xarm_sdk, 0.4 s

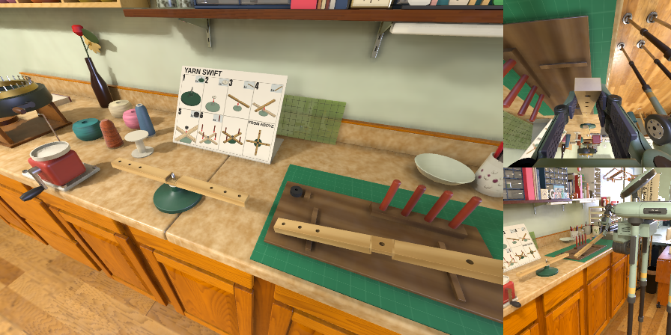R 527 -285 140, 4 52 -85, -100 7 0, 32. Base. Camera 236 33 445, 74 30 -61, 38 -93 0
arm.set_servo_cartesian([527.2, -285.1, 139.8, 180.0, 31.8, -94.2])
arm.set_gripper_position(226)
base.move(0.0, 0.0, 0.0)

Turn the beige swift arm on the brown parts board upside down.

arm.set_servo_cartesian([545.8, -292.9, 83.4, 179.8, 9.4, -91.3])
arm.set_gripper_position(205)
